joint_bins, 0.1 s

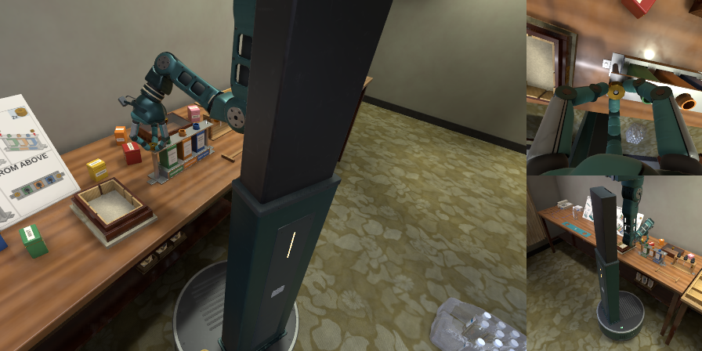R joints -23 -7 113 38 -90 114, 312 173 138, 1 1 -100, 8 -100 -1, 21, tips 0 -18 150, 20 12 153, -13 8 152. Torso joints 837. Base. Camera -463 367 634, 61 -51 -61, -57 -82 12

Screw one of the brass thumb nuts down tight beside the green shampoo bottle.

128 128 128 128 128 128 39 128 127 128 128 129 128 127 129 128 128 128 128 128
